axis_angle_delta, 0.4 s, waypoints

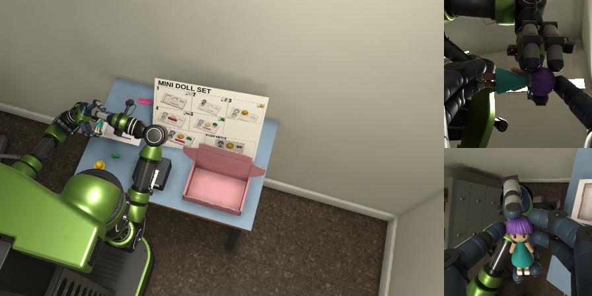R 466 -15 1036, 29 77 -56, 26 -63 -73, 23, tips 0 -20 146, 12 19 147, -12 20 147. L 448 -2 1017, -29 -79 54, 89 -2 45, 70, tips 0 44 145, 12 -40 147, -12 -46 147. Base. Camera -129 -522 2477, 38 5 -92, 27 -96 6

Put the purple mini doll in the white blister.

right position: 0.0 0.0 0.0; gripper: 0.8; thumb: 0.0 0.4 -0.2; index: 0.0 -0.4 -0.1; middle: 0.0 -0.4 -0.1
left position: 0.0 0.0 0.0; gripper: 5.5; thumb: 0.0 -0.6 0.0; index: 0.0 0.1 0.0; middle: 0.0 1.0 0.0
base: 0.0 0.0 0.0
